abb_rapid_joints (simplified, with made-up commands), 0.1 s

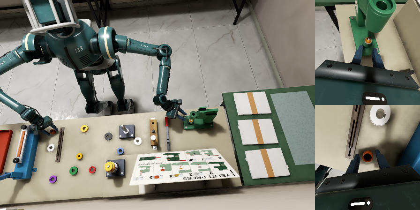R joints 100 54 -125 109 -101 49 -152, 463 -241 23, 22 13 -97, 50 -86 0, 46. L joints 14 76 -23 97 -152 78 -93, 442 624 83, 29 67 -68, 92 -39 0, 28. Torso joints 366. Base. Camera 816 489 1159, -40 -2 -92, 6 100 -5
T_ROB_R: MoveAbsJ [99.7,54.4,-124.7,109.1,-101.2,49.5,-152.1], v10, fine, tool0;
T_ROB_R: g_MoveTo 46.5;
T_ROB_L: MoveAbsJ [13.7,75.8,-22.6,96.9,-152.2,77.7,-92.5], v10, fine, tool0;
T_ROB_L: g_MoveTo 27.8;
Set_torso [365.9];
Set_base [0.0,0.0,0.0];

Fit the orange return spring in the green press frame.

T_ROB_R: MoveAbsJ [99.7,54.3,-124.8,109.4,-102.1,49.5,-151.3], v20, fine, tool0;
T_ROB_R: g_MoveTo 24.5;
Set_base [-0.1,0.1,0.0];
